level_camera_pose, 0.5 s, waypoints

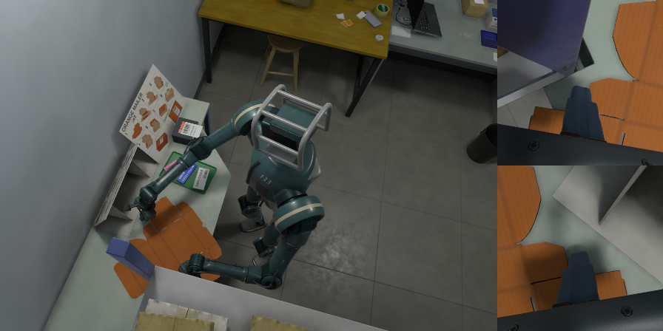R -413 1619 496, -30 93 -21, -60 -2 80, 0. L -187 1616 200, -28 92 -26, -62 3 78, 0. Base. Camera 1671, 5 90 44, 100 -5 0
R397905374470593479440498580000 L453904300472592474438503578000 B500500500

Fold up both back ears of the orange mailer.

R397910374470593480439498580000 L453909300472592474438503578001
